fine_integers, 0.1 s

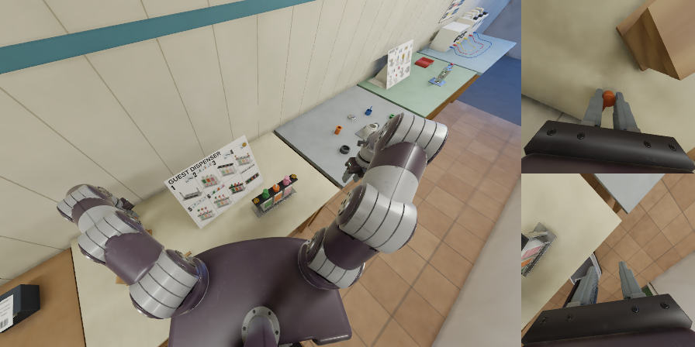R 368 -454 1069, 0 0 -100, -10 -99 0, 38. L 402 575 875, -3 -3 -100, -77 64 0, 22. Base. Camera 14 -9 1709, 56 -8 -82, -14 -99 0
36790,-45381,106916,-31359,1639,37,3825,40248,57518,87471,13255,-28091,251,2199,0,0,0

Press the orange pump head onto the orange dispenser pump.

36791,-45376,106920,-31355,1640,36,3825,40223,57475,88568,13249,-28080,253,1249,-2,1,-4
